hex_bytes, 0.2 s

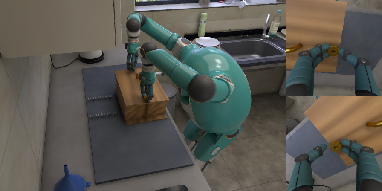R -41 675 1263, 0 100 -2, -29 -2 -96, 38, tips 0 -28 146, 12 27 146, -12 27 147. L 33 675 966, 0 100 0, 30 0 -96, 21, tips 0 19 145, 12 -19 146, -12 -19 147. Base. Camera 828, 1 57 82, 100 -2 0

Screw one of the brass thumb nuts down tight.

7F680780A800800800BCC80083F7EC8007DF7FA8007CE800800800800800800800F38800800800800800800800800800800800800
